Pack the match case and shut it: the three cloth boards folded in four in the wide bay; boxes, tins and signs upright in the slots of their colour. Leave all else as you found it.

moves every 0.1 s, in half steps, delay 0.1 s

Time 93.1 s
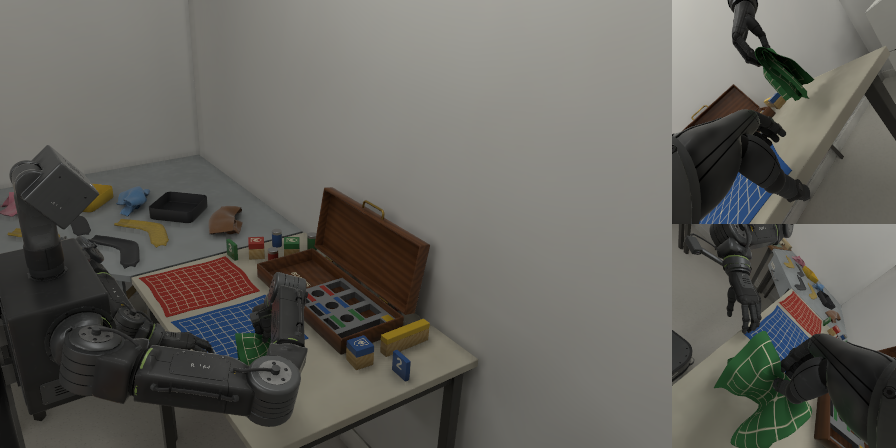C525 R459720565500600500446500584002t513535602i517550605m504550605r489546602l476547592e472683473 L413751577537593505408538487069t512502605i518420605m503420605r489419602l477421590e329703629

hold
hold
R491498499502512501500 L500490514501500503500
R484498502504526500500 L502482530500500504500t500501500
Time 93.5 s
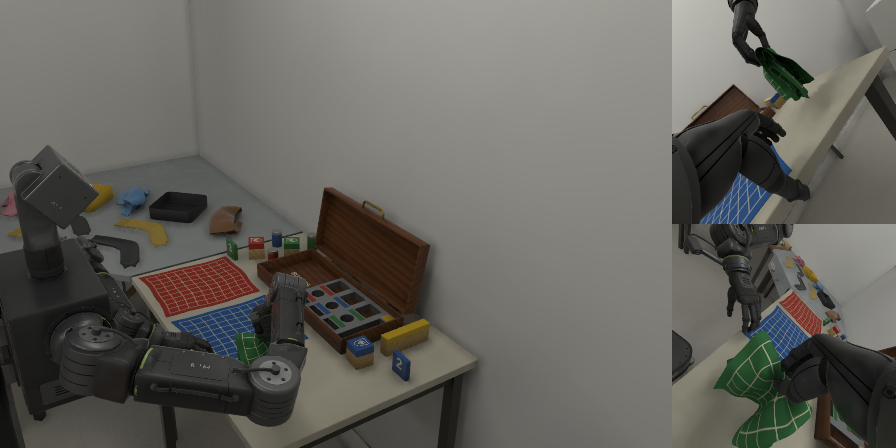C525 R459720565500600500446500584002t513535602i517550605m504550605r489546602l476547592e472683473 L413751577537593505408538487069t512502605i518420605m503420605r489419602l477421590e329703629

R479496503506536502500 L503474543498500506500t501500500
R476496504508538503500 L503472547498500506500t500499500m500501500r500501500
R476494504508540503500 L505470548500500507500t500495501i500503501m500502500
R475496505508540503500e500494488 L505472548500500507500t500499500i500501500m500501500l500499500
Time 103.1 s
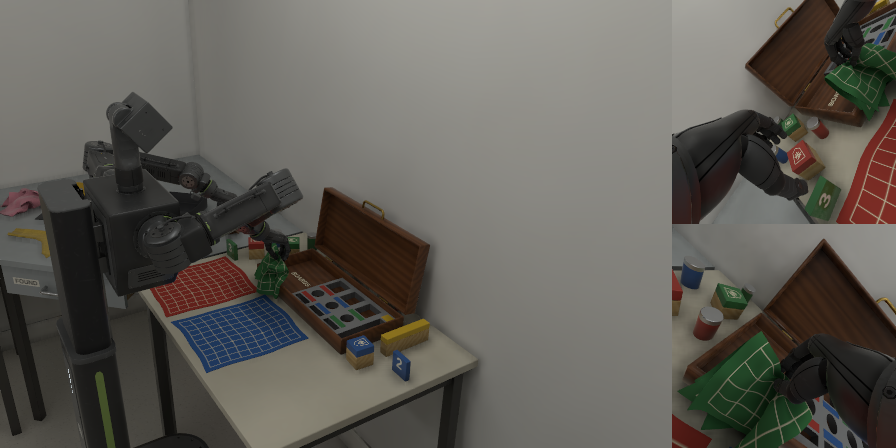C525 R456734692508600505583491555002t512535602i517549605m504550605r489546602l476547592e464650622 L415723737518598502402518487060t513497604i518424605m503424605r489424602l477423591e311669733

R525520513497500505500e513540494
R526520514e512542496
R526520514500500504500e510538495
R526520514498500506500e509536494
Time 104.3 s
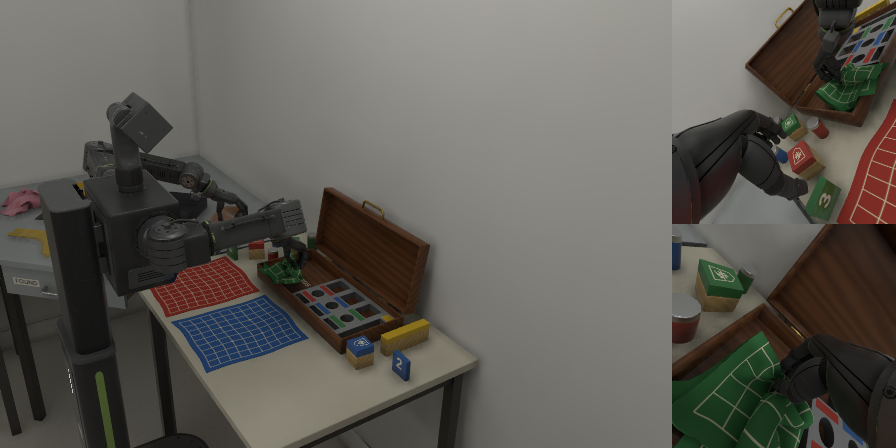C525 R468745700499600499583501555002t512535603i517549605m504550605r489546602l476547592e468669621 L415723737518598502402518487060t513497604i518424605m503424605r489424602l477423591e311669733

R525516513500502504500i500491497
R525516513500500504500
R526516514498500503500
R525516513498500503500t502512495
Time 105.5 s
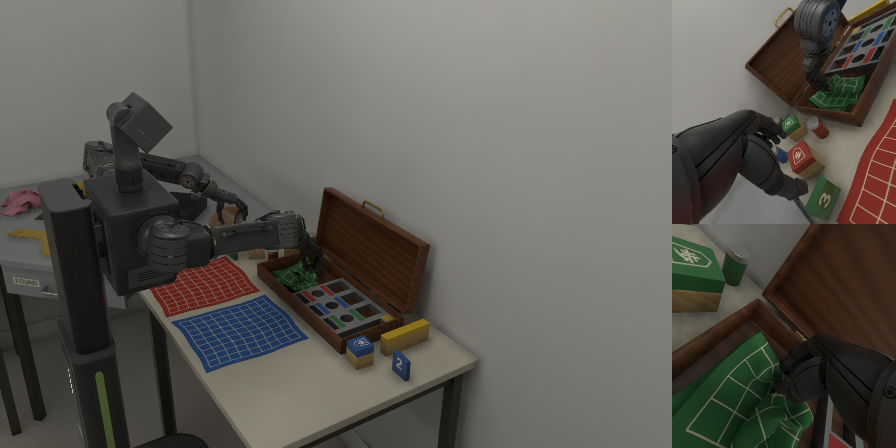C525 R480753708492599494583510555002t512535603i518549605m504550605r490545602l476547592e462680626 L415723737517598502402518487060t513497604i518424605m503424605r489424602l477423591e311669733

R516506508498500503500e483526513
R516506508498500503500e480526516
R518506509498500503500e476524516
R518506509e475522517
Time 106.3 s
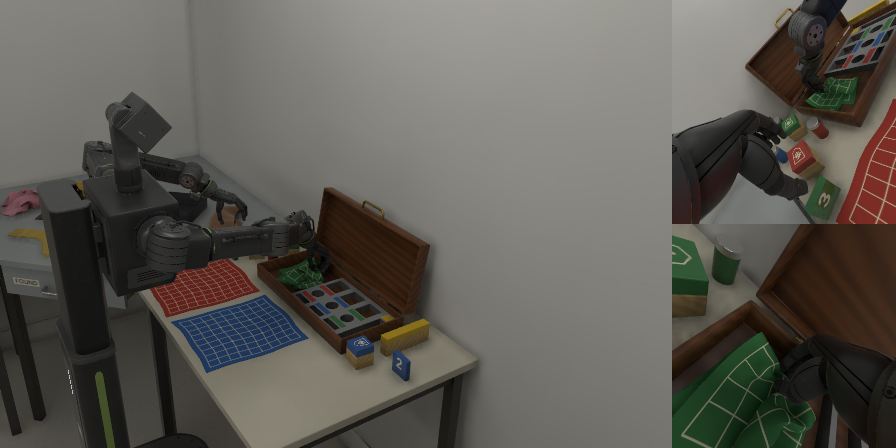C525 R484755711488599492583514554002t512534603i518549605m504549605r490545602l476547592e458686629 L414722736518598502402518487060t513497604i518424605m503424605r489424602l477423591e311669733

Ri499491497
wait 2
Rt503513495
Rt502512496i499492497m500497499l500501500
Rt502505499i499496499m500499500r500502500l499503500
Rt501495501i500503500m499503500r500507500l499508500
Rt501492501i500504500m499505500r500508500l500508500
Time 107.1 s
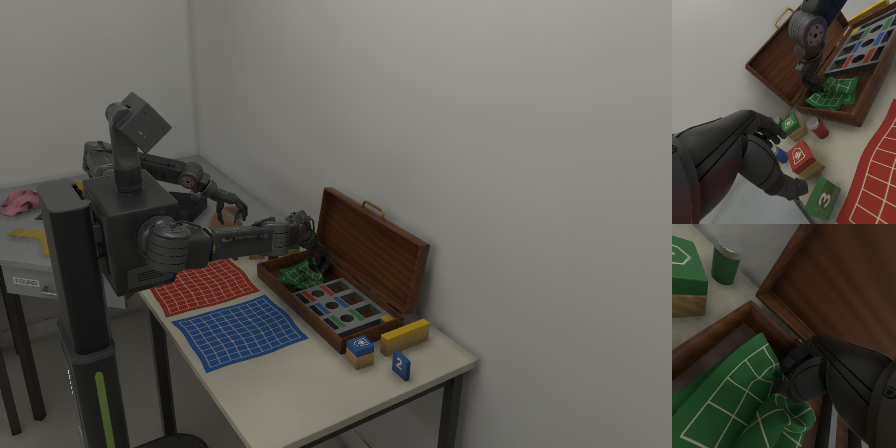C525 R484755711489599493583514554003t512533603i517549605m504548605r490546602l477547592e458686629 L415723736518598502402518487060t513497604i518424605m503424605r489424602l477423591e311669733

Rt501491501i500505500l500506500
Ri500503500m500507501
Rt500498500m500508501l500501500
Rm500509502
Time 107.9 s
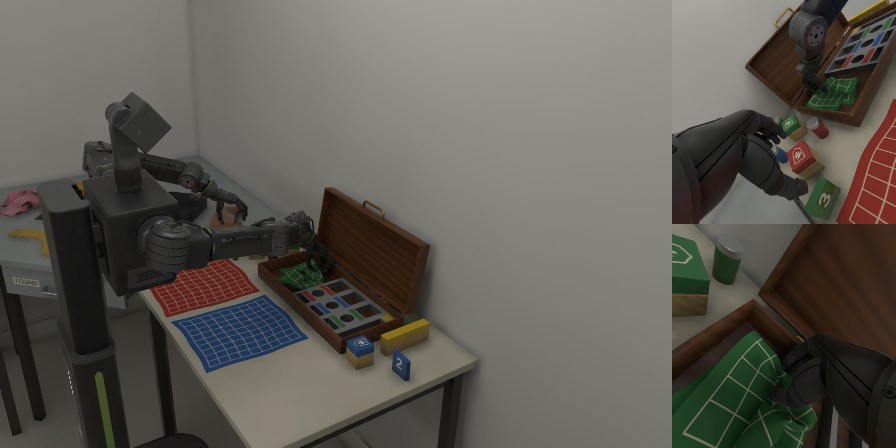C525 R484755711489599493583514554019t513523604i517555605m503554605r490555602l477557592e458686629 L414723736518598502402518487060t513497604i518424605m503424605r489424602l477423591e311669733

Rt500497500i500503500m500513501r500503500l500503500
Rm500512501
Rt500495500i500504500m500514500r500505500l500504500
Ri500503500
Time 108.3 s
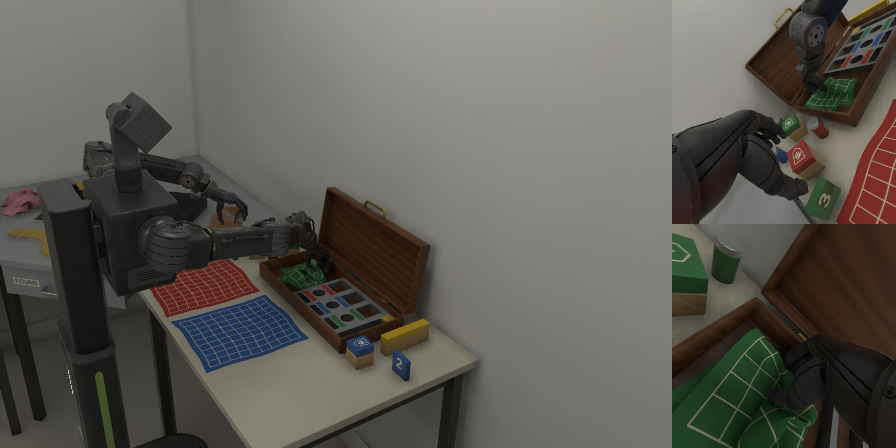C525 R484755711488599492583514554025t513521604i517558605m503560605r490558602l476560592e458686629 L415723736518598502402518487060t513497604i518424605m503424605r489424602l477423591e311669733

hold
hold
Rt500497500i500503500m500509500r500502500l500503500
Rm500508500
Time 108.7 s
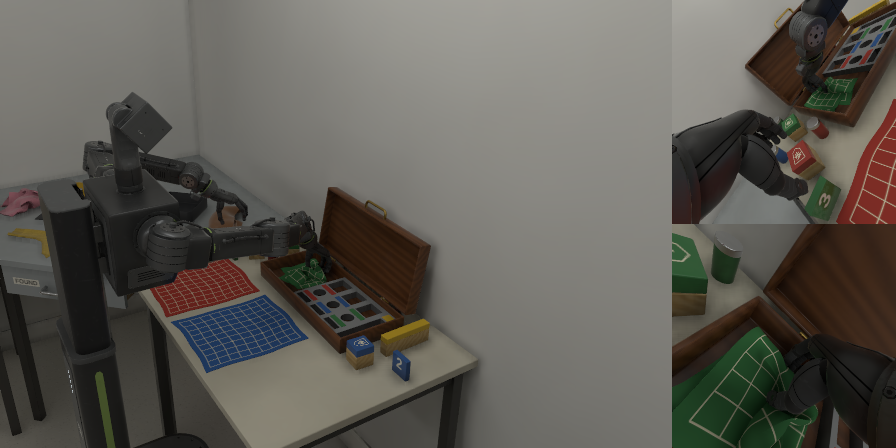C525 R484755711488599492583514554032t513518604i518560605m503565605r490561602l476562592e458686629 L415723736518598502402518487060t513497604i518424605m503424605r489424602l477423591e311669733

R504492498r500502500
R502484497502500497500m500506500
R502478497503500495500r500501500l500501500e511496490
R502472497504500493500m501505500e513498487
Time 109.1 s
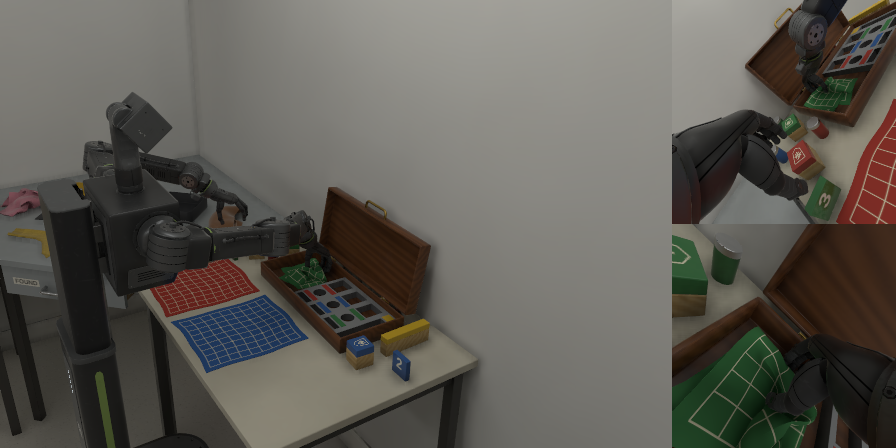C525 R484754711489599493583513554036t513516604i518563605m503567605r490563602l476565592e458686629 L415723737518598502402518487060t513497604i518424605m503424605r489424602l477423591e311669733

R501472498504498493500t500499500i500501500r500501500e511500486
R498474496504498493500t500501500i500499500m500502500r500499500l501499500e512500489
R495470492505500492500t500508499i500496500m500497500r500498500l501498500
R491466485506500490500t501515497i500492499m500494499
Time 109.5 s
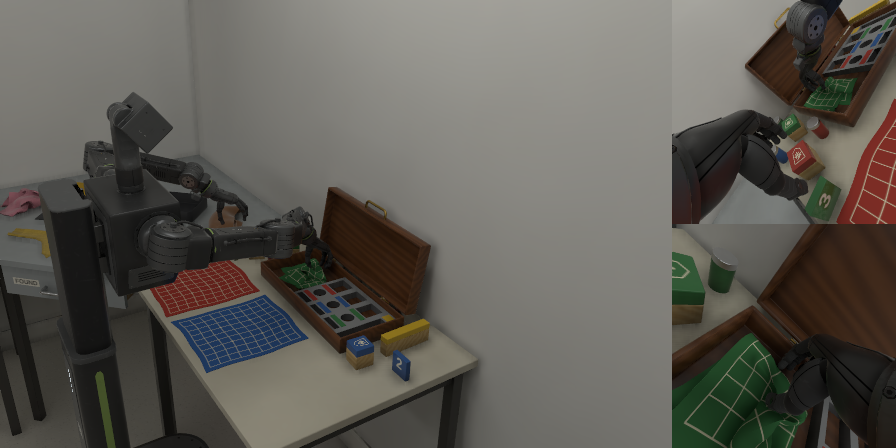C525 R485750711493600495583509555039t513516604i518563605m504572605r489563602l477565592e461686627 L415723737517598502402518487060t513497604i518424605m503424605r489424602l477423591e311669733

R488460478506500490500t500496500i500503500m500493500r500502500l500502500
R487458475509500489500l500503500
R486456474508500488500m500499501r500503500l500503500
R486458474508500488500l500502500
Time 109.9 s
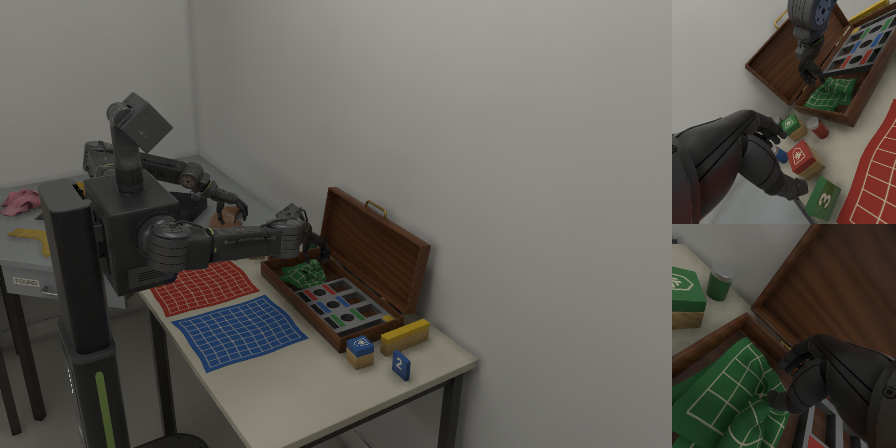C525 R483744708499600499584501555035t513517604i518563605m504565605r489564602l477566592e465683622 L415723736518598502402518487060t513497604i518424605m503424605r489424602l477423591e311669733

R486456474506500490500i500502500r500502500
R486458474506500490500i500501500
R488464478505500492500
hold
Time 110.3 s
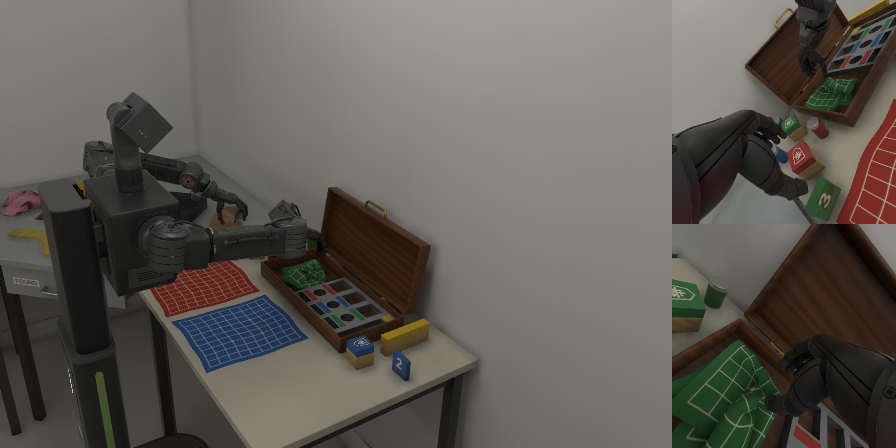C525 R481737705506600504584493555039t513514604i518565605m504565606r489566602l477567592e470679616 L415723736518598502402518487060t513497604i518424605m503424605r489424602l477423591e311669733

hold
R498496496 L499498497
hold
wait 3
R500498496
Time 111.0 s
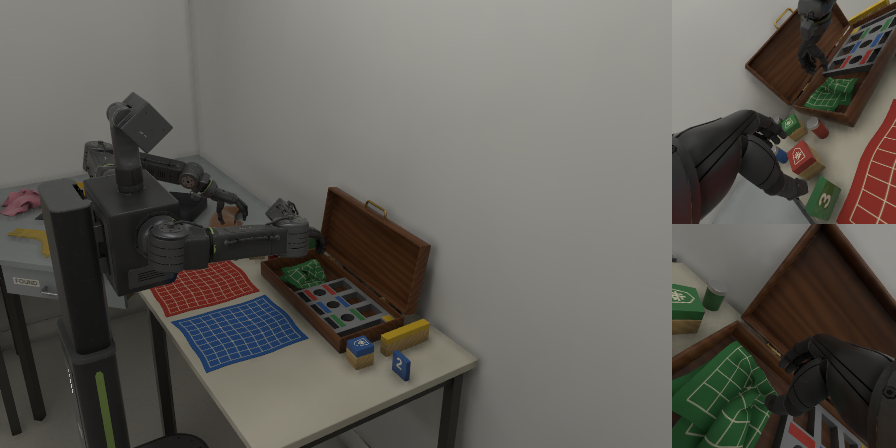C525 R480735704507600504583492555039t513514604i518565605m504565606r489566602l477567592e471678615 L415723736517598502402518487060t513497604i518424605m503424605r489424602l477423591e311669733

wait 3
R492504497501498503500t500502500i500498500m500498499r500497500l500498500
R483510496498498503500t500504500r500495500l500496500
R474514496498496503500t500502500m500497499r500498500l500499500
R472516496497496505500t500504500i500495500m500495500r500495500l500496500
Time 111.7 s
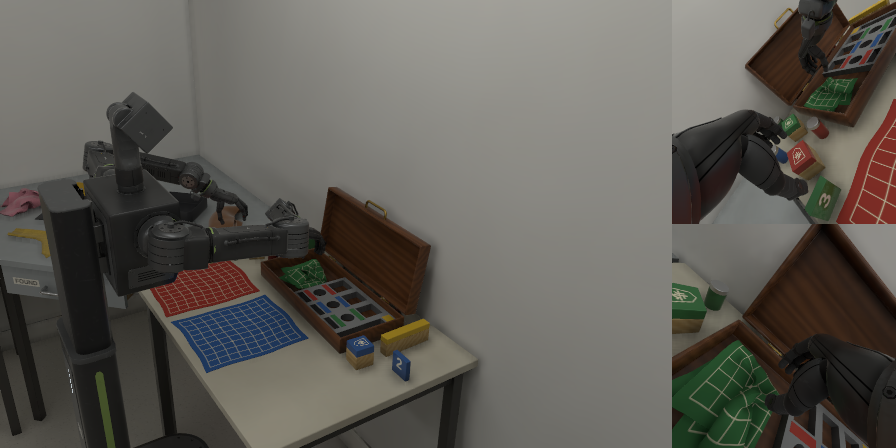C525 R479736704506600504583493555036t513516604i518564605m504564605r489563602l477565592e471679615 L415723736517598502402518487060t513497604i518424605m503424605r489424602l477423591e311669733

R469516497497496505500t500504500l500496500
R469514497497496505500i500496500m500496500r500494500
R469514497497496505500t500503500i500496500m500496500l500496500e495502508
R472514496497496505500t500503500i500496500m500496500r500495500l500495500
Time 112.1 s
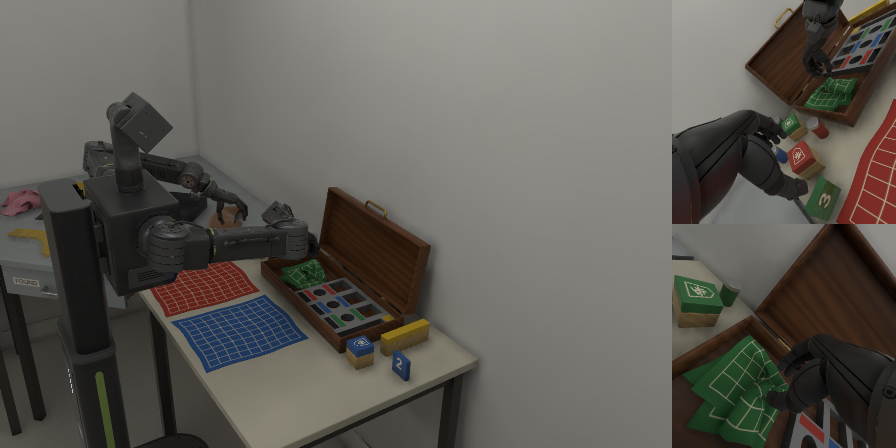C525 R474739703503600502582496557027t513520604i518559605m504559605r489558602l477561592e470680616 L415723736517598502402518487060t513497604i518424605m503424605r489424602l477423591e311669733

R472516496497496505500t500503500i500496500m500496500l500495500
R472514496497496505500t500503500i500496500m500496500r500495500l500495500
R472516496497496505500t500503500i500496500m499496500l500496500
R472516496497496505500t500504500i500496500m499496500r500495500l500495500
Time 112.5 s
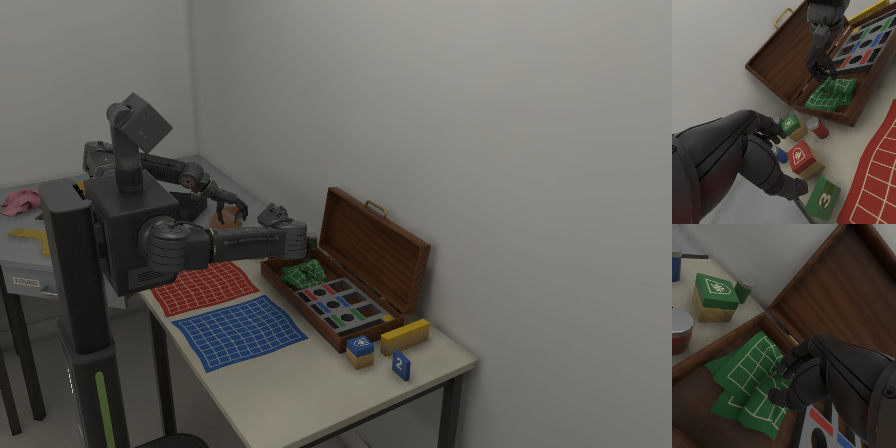C525 R470741703501600500581499559020t513522604i518555605m504555605r489554602l477556592e469681616 L415723736517598502402518487060t513497604i518424605m503424605r489424602l477423591e311669733

R472516496497496505500i500495500m500496500
R469514497497496505500t500504500i500495500m500496500r500495500l500495500
R469514497497496505500t500504500i500495500m500495500r500494500l500494500
R472514496498496506500t500504500i500495500m500495500r500494500l500494500
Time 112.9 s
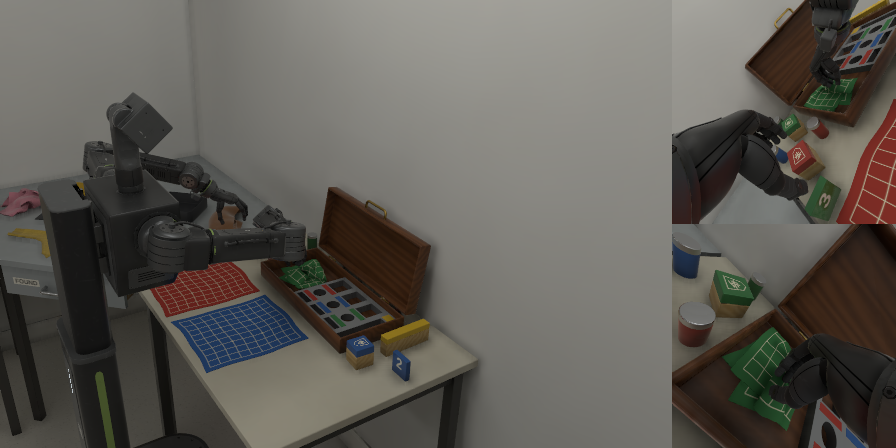C525 R465744703498600498579503561010t513527604i518549605m503549605r489548603l477550592e468683618 L415723736517598502402518487060t513497604i518424605m503424605r489424602l477423591e311669733

R478518498t499504500i500495500m500495500l500495500
R485522498t499504500i500495500m500495500
R488524500499500502500t500504500
R491524499t500504500
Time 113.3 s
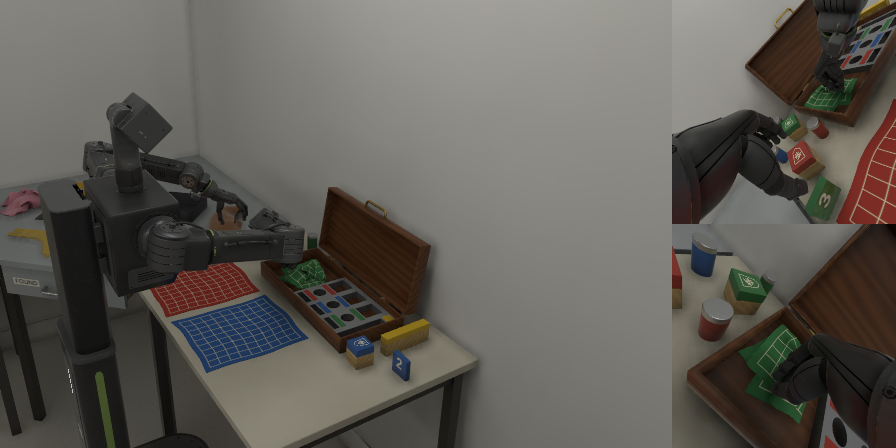C525 R461747703496600497578505562000t512531604i518544606m503544605r489543603l476544592e468685618 L415723736517598502402518487060t513497604i518424605m503424605r489424602l477423591e311669733

R493524500t500504500r500499500
R493524500499500502500t500501500i500498500
R493524500t501507497i500495498m500498499
R493522500t502513494i499490496m501495498r500496500l500497500e490510508
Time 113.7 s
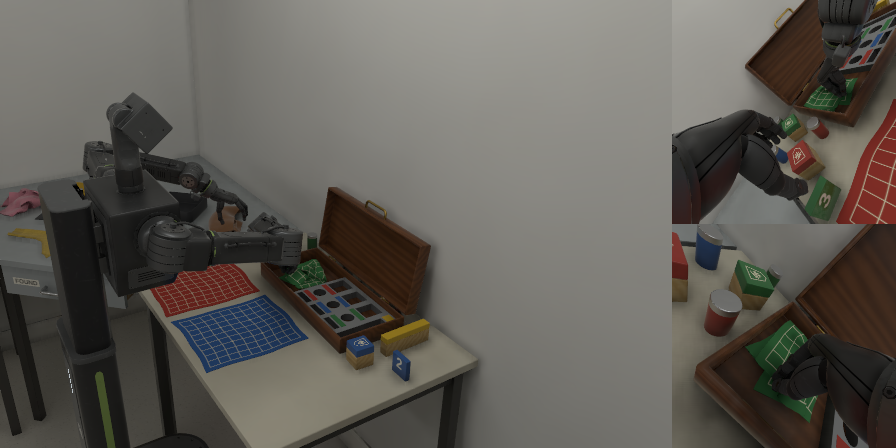C525 R460751703495600497578506562000t512534605i518543606m503542605r489542603l476544592e466687619 L415723736517598502402518487060t513497604i518424605m503424605r489424602l477423591e311669733

R494520498t502518492i499488495m501494497l500496500e492506509
R497514498t502516493m501495498
R497510498t502515494m500496498
R499508497i495493497
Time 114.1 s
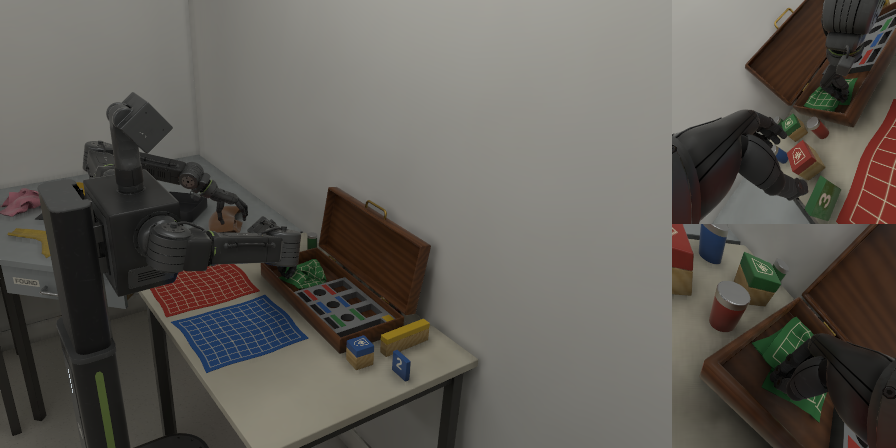C525 R459755703494600496578507562000t513539603i521538604m504540605r489539603l476540592e465688620 L415723736517598502402518487060t513497604i518424605m503424605r489424602l477423591e311669733

R499508497
R499508497
Ri499491496
hold
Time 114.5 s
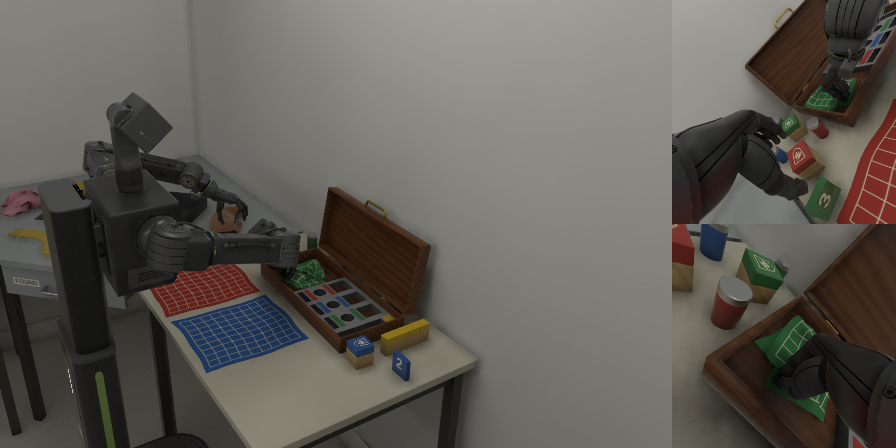C525 R459756704494600496578507562000t510539602i517538604m503541605r489538603l476540592e465689620 L415723736518598502402518487060t513497604i518424605m503424605r489424602l477423591e311669733

hold
R498502499m501495498
R498502503
R497502505
R495500508
R494500510m500495498
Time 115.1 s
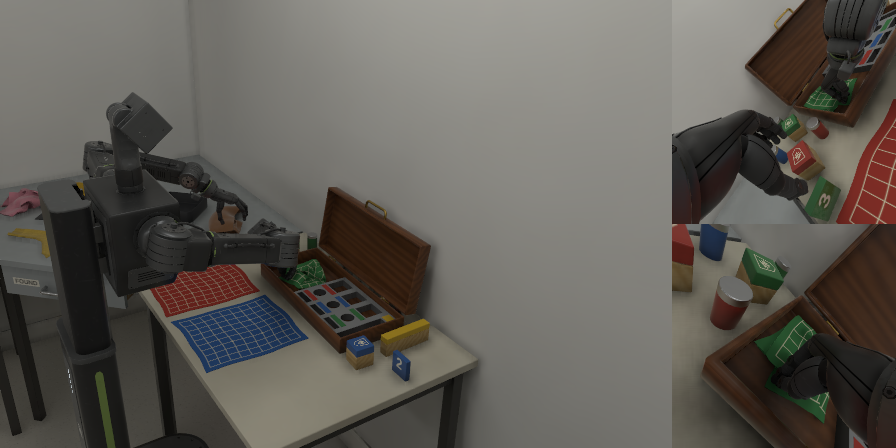C525 R459757704495600496578507562000t511540602i518538604m504540605r490538602l476540592e464689621 L415723736517598502402518487060t513497604i518424605m503424605r489424602l477423591e311669733

R493500515
R493500515
R492500516t503512495e484512514
R492500516e483518513
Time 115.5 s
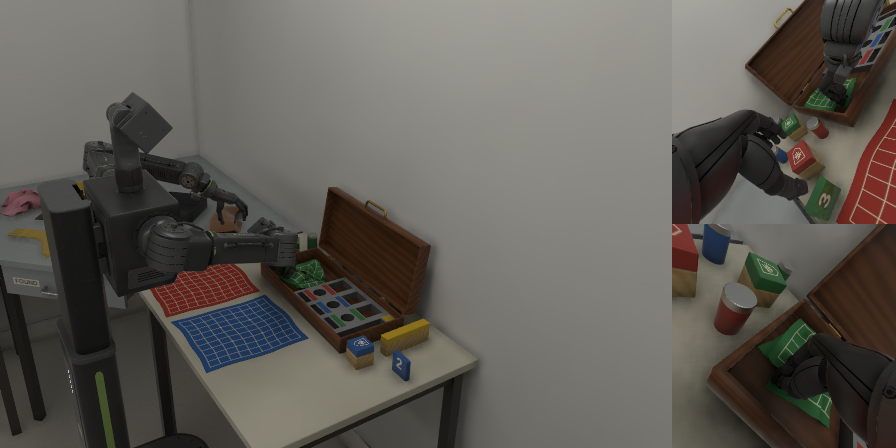C525 R458756707494600496578507562000t511540602i518538604m503540605r490538602l476540592e462690623 L415723736517598502402518487060t513497604i518424605m503424605r489424602l477423591e311669733

R493502515e483520513
R493502515t504513494i498492496e482522510
R492500516e481518512
R492500516e481520512
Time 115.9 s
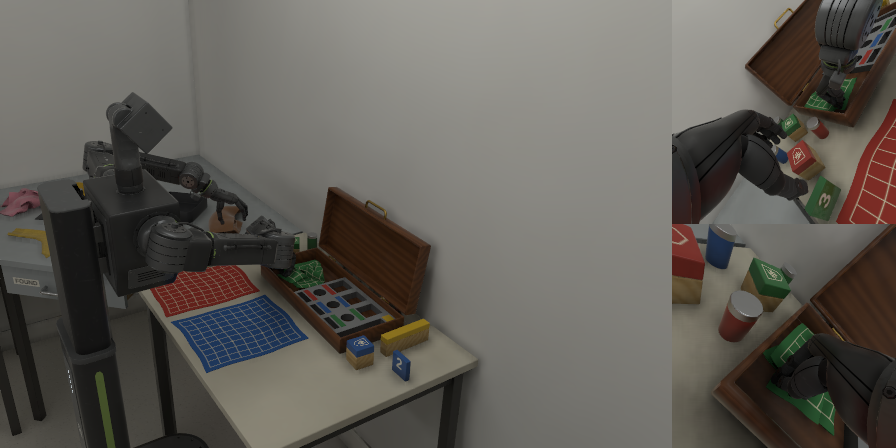C525 R457757709494600496578507562000t511540603i518538604m503540605r490538602l476540592e460692624 L415723736517598502402518487060t513497604i518424605m503424605r489424602l477423591e311669733

R493500515e481516514
R494502510e486512510
Re491508506
hold
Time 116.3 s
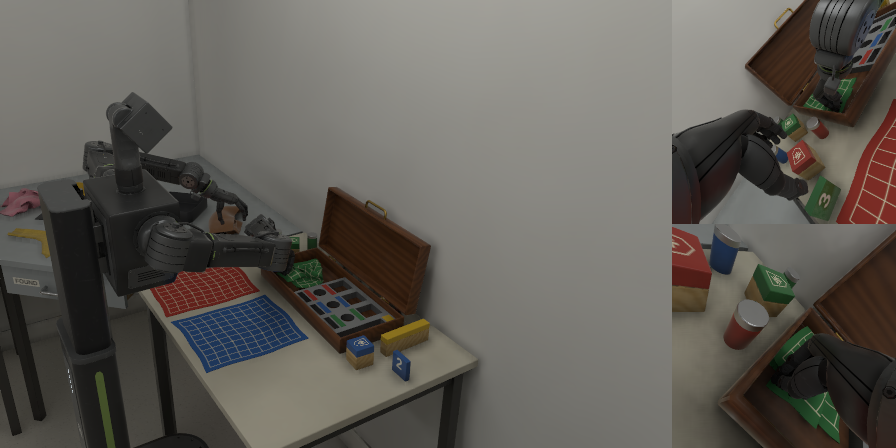C525 R456756712494600496578507562000t511540602i518538604m503540605r490538602l476540592e458694626 L415723736517598502402518487060t513497604i518424605m503424605r489424602l477423591e311669733

hold
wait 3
R498496499
R498490499
R500484500
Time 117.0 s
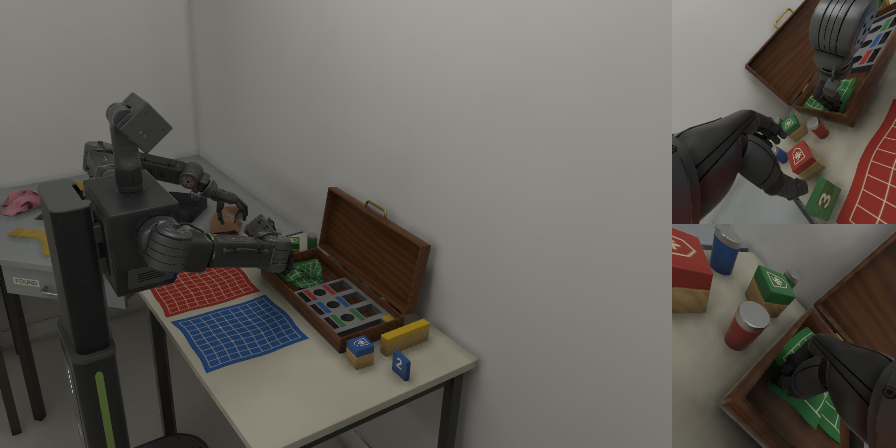C525 R456756712494600496578507562000t511540602i518538604m503540605r490538602l476540592e457695626 L415723736517598502402518487060t513497604i518424605m503424605r489424602l477423591e311669733

R501480498
R500480496
R502480494
R506478490
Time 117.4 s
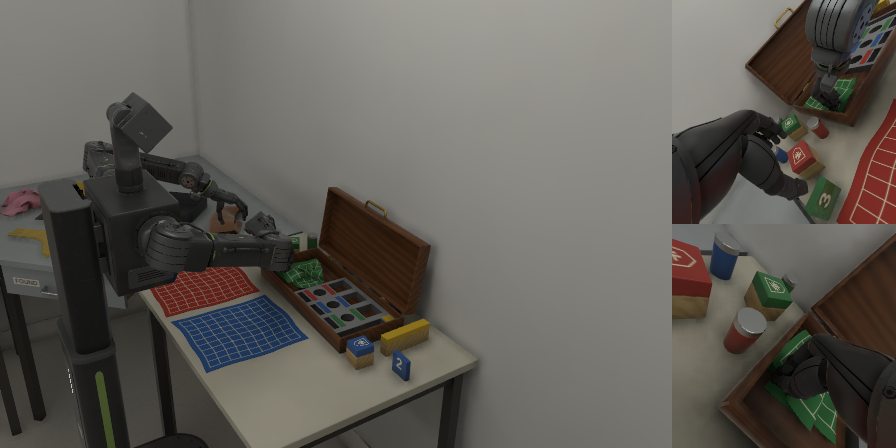C525 R456754712494600496578507562000t511540602i518538604m503540605r489538602l476540592e458694626 L415723736517598502402518487060t513497604i518424605m503424605r489424602l477423591e311669733

R513474487501500498500
R519472481502500497500
R520470480
R521472478502500497500t502499500i499501500m501500499r500504500l501504500
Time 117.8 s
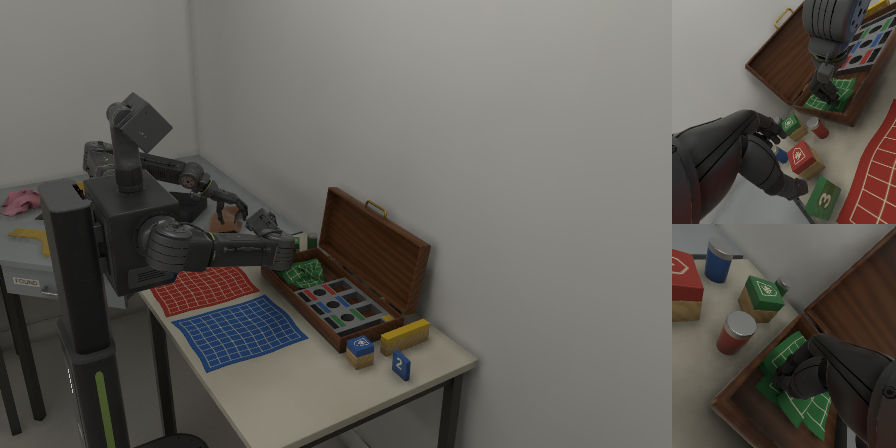C525 R458750711495600497578506562000t511540602i518538604m503540605r489538602l476540592e461692624 L415723737518598502402518487060t513497604i518424605m503424605r489424602l477423591e311669733

R518474479502500497500t501496501i500503501m500501500e521476485
R513480483t501499500i500501500l500504500e516476489
Rt501499500
Ri500499500
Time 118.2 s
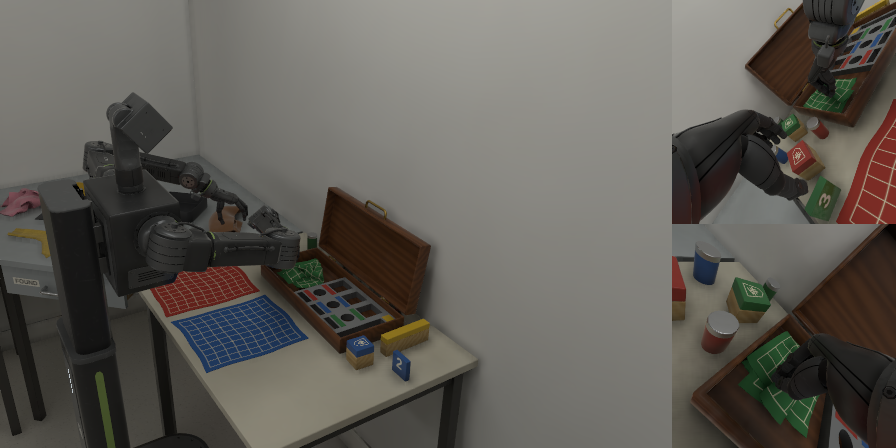C525 R461746708497600498578503562000t511539602i519541605m503542606r490542602l477543592e464689621 L415723736518598502402518487060t513497604i518424605m503424605r489424602l477423591e311669733

hold
hold
R502498497500488500500t500498500i500501500r500501500
R504498498503476499500t500496501i501503501m500502500r500502500l500502500
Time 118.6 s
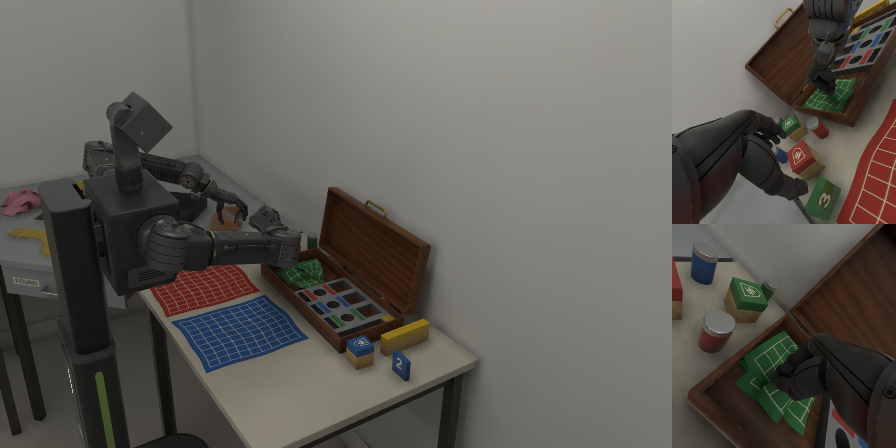C525 R461746707497600498578503562000t511539602i519541605m503542606r489542603l477544592e465688620 L415723736517598502402518487060t513497604i518424605m503424605r489424602l477423591e311669733

R507498497503466499500t500489501i501509501m499509500r500507500l500507500
R508498495503462499500t500493501i501508501m500505500r500504500l500504500
R508498495503460499500t500490501i501510500m500508500r500508500l500505500
R509498496503460499500t501497501i500506500m501502500r500503500
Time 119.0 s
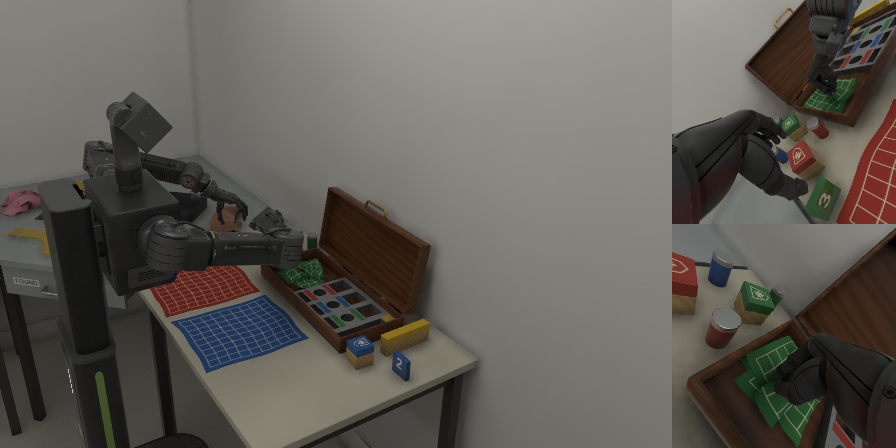C525 R462746707498600499565502576003t511531603i519545606m502548605r489547602l477549592e468688616 L415723736517598502402518487060t513497604i518424605m503424605r489424602l477423591e311669733

R508498495503462499500t501493501i500511500m501507500r500507500l500506500
R509498496501462498500t501498501i499504500m501502500r500502500l500504500
R508500495503462499500t501493500i499507499m500507500r500507500l500507500
R509500496503460499500t501498500i499501499m500502500r500502500l500503500e511490486
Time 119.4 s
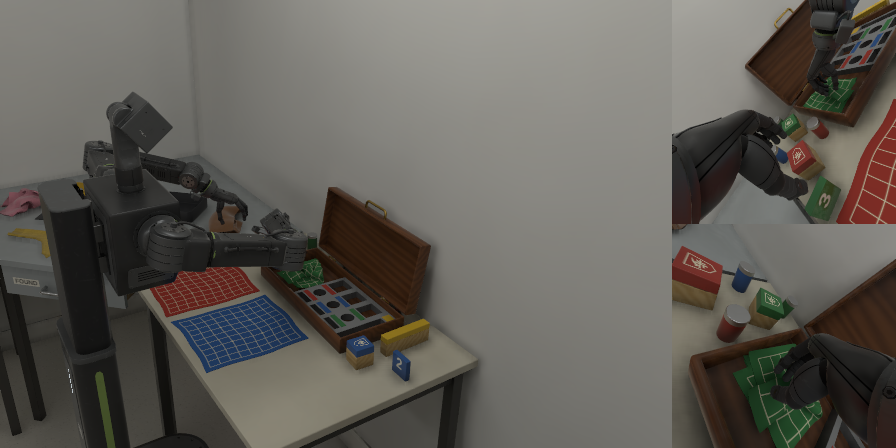C525 R464746707499600499549502587016t511525604i519554607m503553605r489553602l477554592e469687614 L415723736518598502402518487060t513497604i518424605m503424605r489424602l477423591e311669733

R508498495503460499500t501494500i499506499m500507500r500507500l500507500
R508498495503462499500t501498501i499501500m500502500r500502500l500503500
R509496496503462499500t500493501i499506500m500507500r500507500l500508500
R508498495503462499500t500498500i500502500m500502500r500502500l500502500
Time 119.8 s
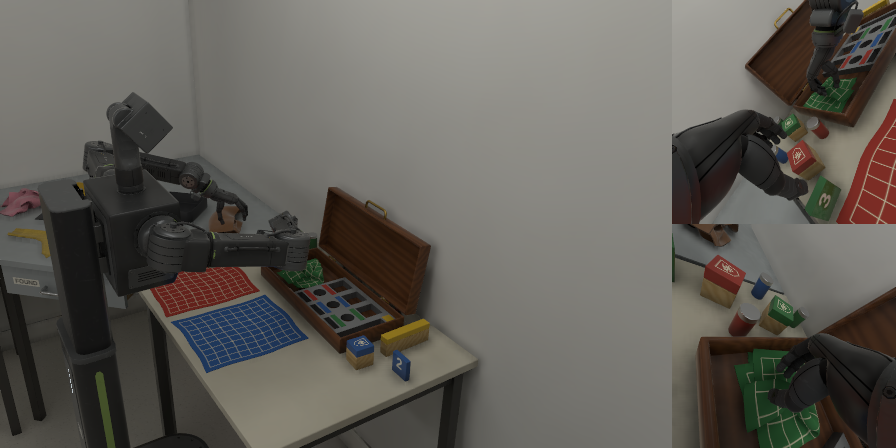C525 R465746707499600500529500596025t512521604i518558605m503558605r489558602l476560592e471686611 L415723736517598502402518487060t513497604i518424605m503424605r489424602l477423591e311669733

R507504497500460500500t500494500i500506500m500506500r500506500l500506500
R504508498500458500500t500500499i500501500m500500499r500501500l500500499
R504512498500456500500t500496500i500504500m500504500r500505500l500504500
R502512497503456499500t500498500i500501500m500501500r500501500l500501500
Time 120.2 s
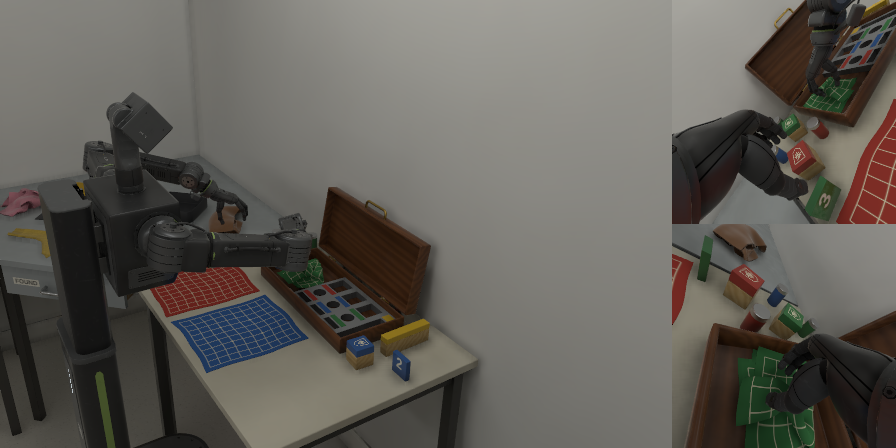C525 R467747707500600500503500600034t512516604i518563606m503563605r489563603l476564592e471686610 L415723736517598502402518487060t513497604i518424605m503424605r489424602l477423591e311669733

R504512498503456499500t500496500i500504500m500504500r500504500l500504500
R502512497500456500500t500498500i500502500m500502500r500501500l501502500
R501512498500456500500t500497500i500503500m500503500r500503500l501503500
R503512499500456500500
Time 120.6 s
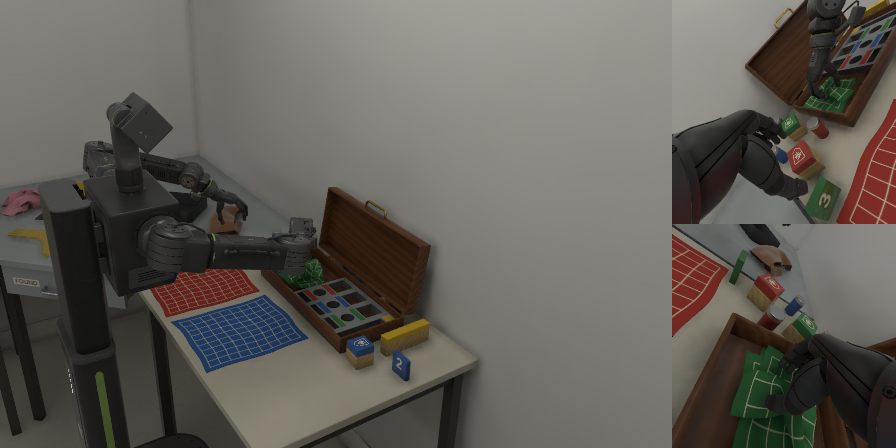C525 R467749707500600500481500598040t512513604i518566606m503566605r489566603l477568592e470689611 L415723736517598502402518487060t513497604i518424605m503424605r489424602l477423591e311669733

R504514498501456498500t500497500i500502500m500502500r500503500l500502500
R502512497503458499500
R500508496502470501500m500501500
R499504497i500501500
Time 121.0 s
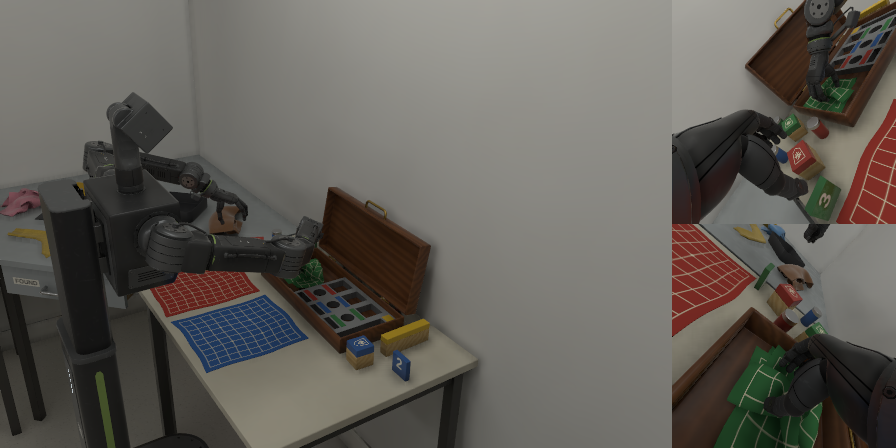C525 R468751707500600500457500591045t512511605i518568606m503568605r489569603l477570592e467693615 L415723736517598502402518487060t513497604i518424605m503424605r489424602l477423591e311669733

R499500497500494500500
hold
R499498497
hold
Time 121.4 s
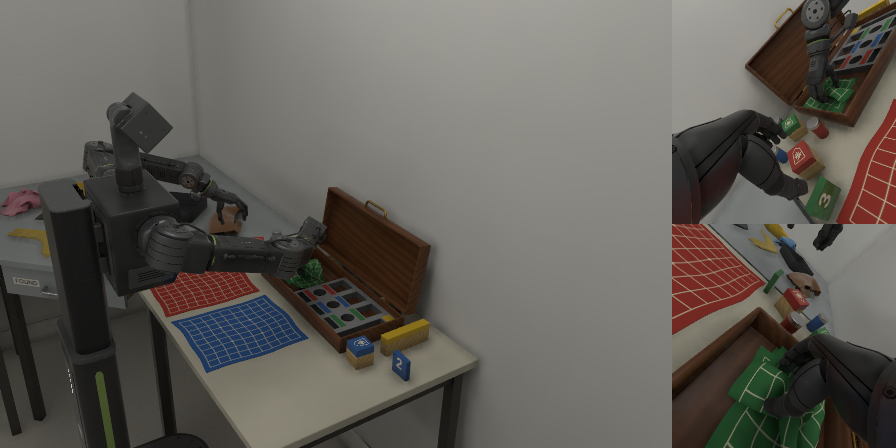C525 R468752707499600500451499587046t512510604i518569606m503568605r489569603l477571592e465693616 L415723736517598502402518487060t513497604i518424605m503424605r489424602l477423591e311669733

R497502498
R495508497
R492512497
R489514498
R492514497e496502507
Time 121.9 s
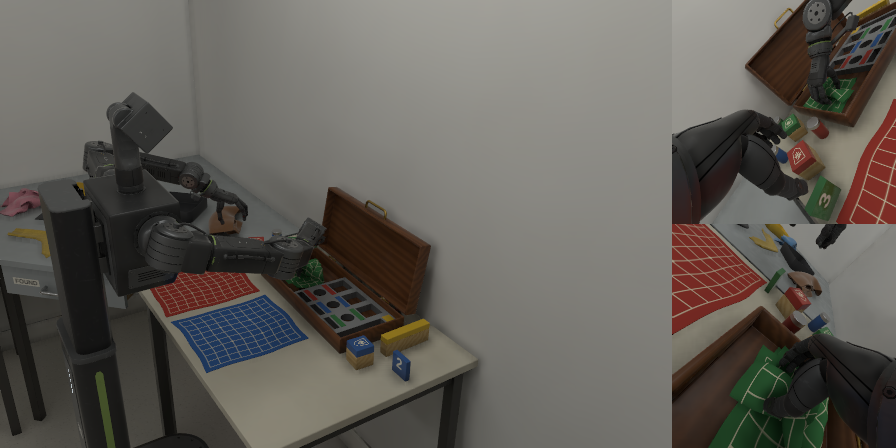C525 R467754707499600500451499587046t512510604i518569606m503568605r489569603l477571592e465694617 L415723736517598502402518487060t513497604i518424605m503424605r489424602l477423591e311669733

R494510498
R498508496
R498506496
R499506497
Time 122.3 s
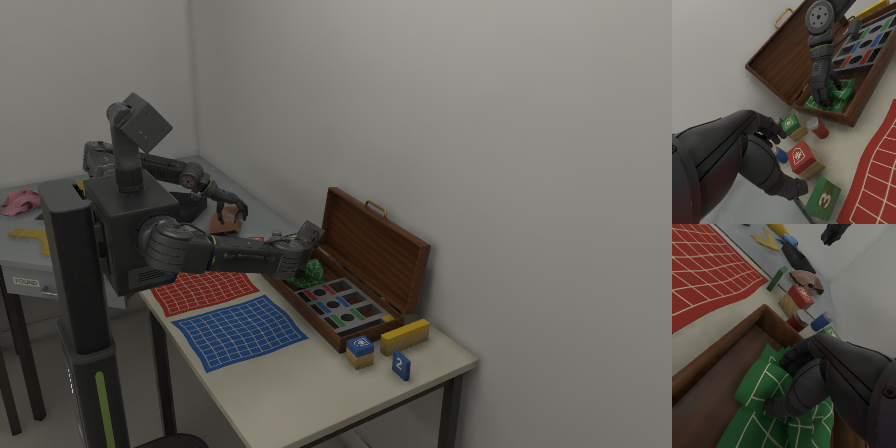C525 R466755707500600500451499587046t512510604i518569606m503568605r489569603l477571592e465694617 L415723736517598502402518487060t513497604i518424605m503424605r489424602l477423591e311669733

R499504497
R498504499
Rt501500500
hold
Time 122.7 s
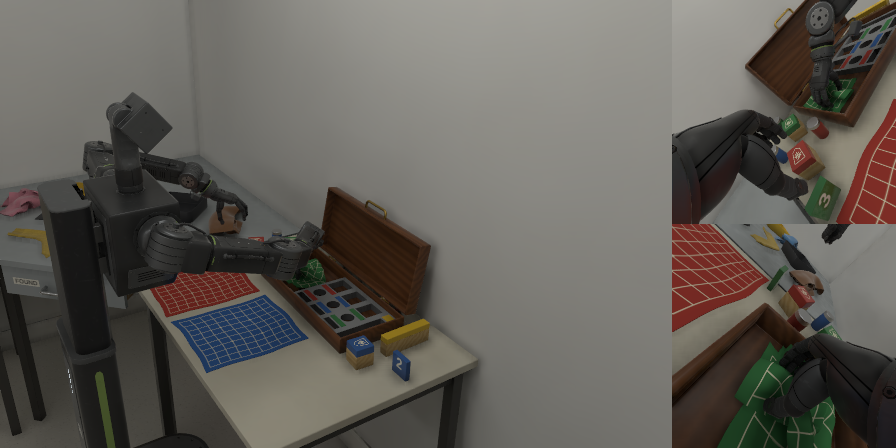C525 R466756707499600501451499587046t513509604i518568605m503568605r489569603l477571592e464695617 L415723736518598502402518487060t513497604i518424605m503424605r489424602l477423591e311669733

Rm500501500
hold
Rt500501500
Rt500499500i500503500m500503500r500502500l500502500
R499504494m500504501
R500504493t501498500i500504500m501505501r500502500l500502500
R501502491t501496500i500506500m501506501r500503500l500503500
R503502492r500502500l500501500
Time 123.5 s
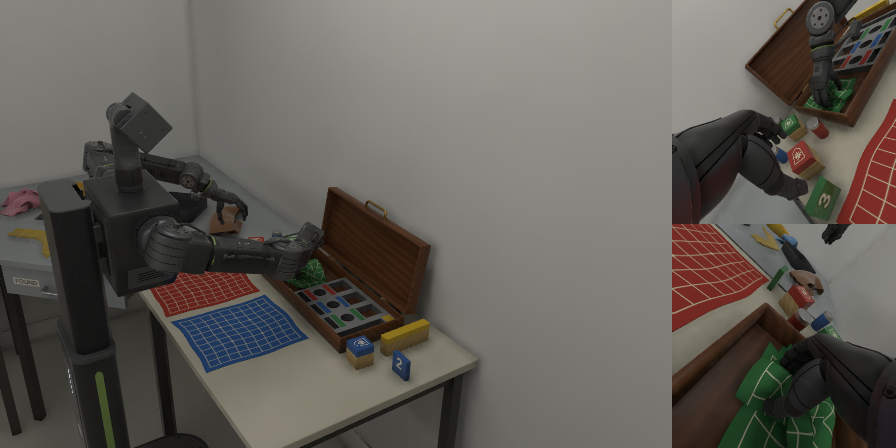C525 R466756707499600501451499587049t513509604i518570605m503571605r489571603l477573592e465695617 L415723736518598502402518487060t513497604i518424605m503424605r489424602l477423591e311669733

R503504492t500493500i500508500m500508500r500504500l500502499
R501504491t500495500m500506500r500502500
R501502491t500492500i499508499m500509500r500504500l500504499
R501502491i499507499m500508500r500503500l500502500
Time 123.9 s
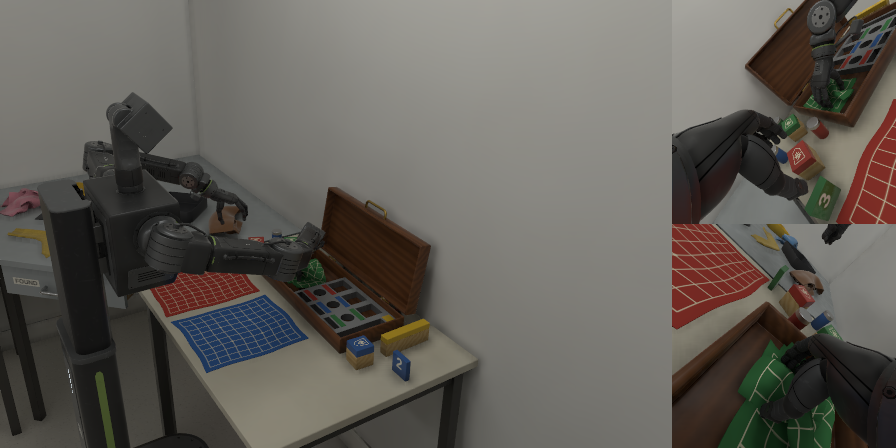C525 R467756705499600501451499587062t513502605i517577605m504576605r489575603l477576591e465695616 L415723736518598502402518487060t513497604i518424605m503424605r489424602l477423591e311669733

R501502491t500496500i500508499m500509500r500505500l501502499
R501502491t500498500i500507499m500509499r500505500l500504498
Rm500509499
R502502494t500498500i500505499m500509499r500504499l499506498
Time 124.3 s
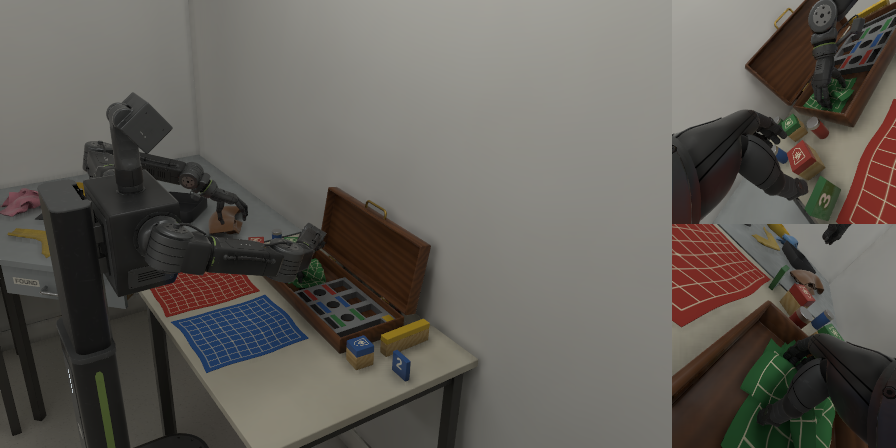C525 R468756705500600501451499587074t513497605i517585604m504583605r489580603l477577591e466695615 L415723736517598502402518487060t513497604i518424605m503424605r489424602l477423591e311669733

R503502492i501503500l499506498
R503500492t500497500i501503500m500506500r500504500l499506497
R501500491t500497500
R501500491t500496499r500503500l500503498
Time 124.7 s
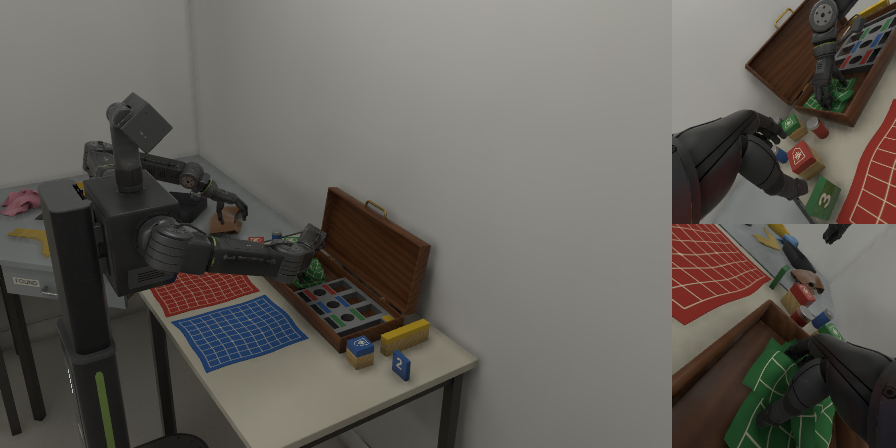C525 R468756704499600501451499587081t513495605i518590604m504590604r489585602l477583589e466695614 L415723736518598502402518487060t513497604i518424605m503424605r489424602l477423591e311669733

R501500491t500497499m500503500r500503500l500504498
R501500491t500497499m500503501r500504500l500505498
R501500491t500497499i500500499m500503500
R503500492m500502501
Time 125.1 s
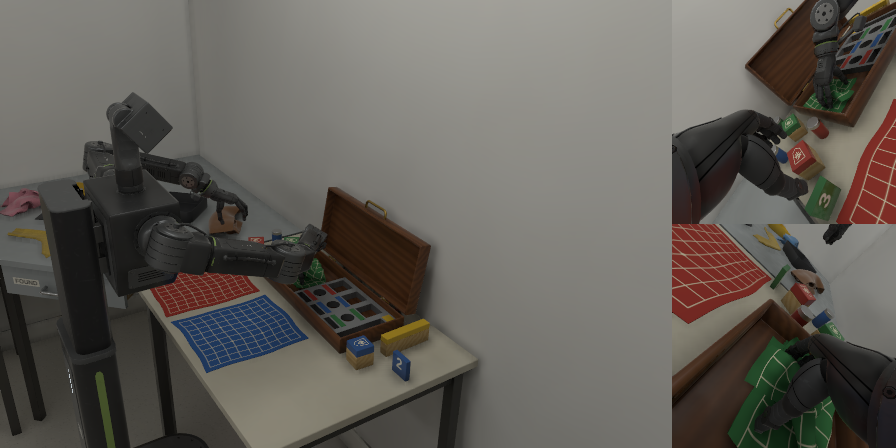C525 R468756703500600501451499587081t513491604i518591604m503593605r489589602l477586587e467695613 L415723736517598502402518487060t513497604i518424605m503424605r489424602l477423591e311669733

Rm500500501
Ri500500501
Ri500499501m500497500
Rm500496500
